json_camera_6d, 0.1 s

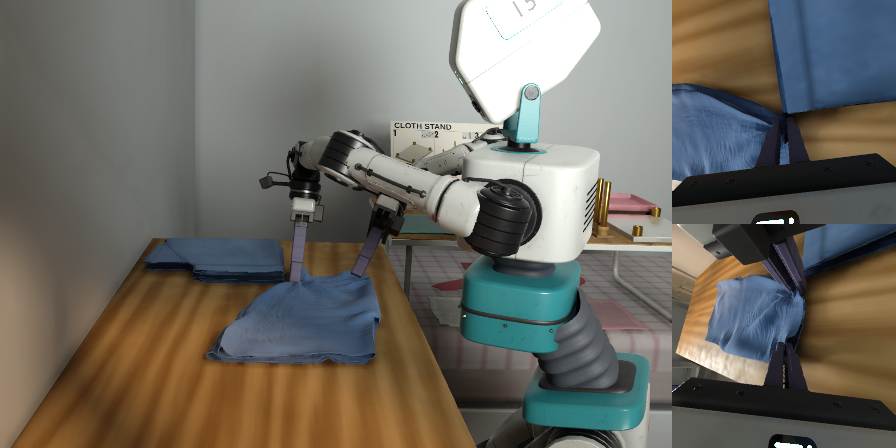R 47 103 1746, -40 80 -45, -7 46 89, 4. L -87 112 1740, -11 99 -2, -7 1 100, 12. Base. Camera 1288, 4 -98 -22
{"right": {"position": [0.047, 0.103, 1.746], "rotation": [-0.912, -0.388, 0.132, -0.067, 0.460, 0.885], "gripper": 0.004}, "left": {"position": [-0.087, 0.112, 1.740], "rotation": [-0.992, -0.108, -0.064, -0.066, 0.014, 0.998], "gripper": 0.012}, "base": [0.000, 0.000, 0.000]}

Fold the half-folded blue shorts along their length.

{"right": {"position": [0.046, 0.104, 1.746], "rotation": [-0.913, -0.387, 0.133, -0.066, 0.461, 0.885], "gripper": 0.000}, "left": {"position": [-0.088, 0.117, 1.738], "rotation": [-0.992, -0.110, -0.064, -0.066, 0.021, 0.998], "gripper": 0.006}, "base": [0.000, 0.000, 0.000]}
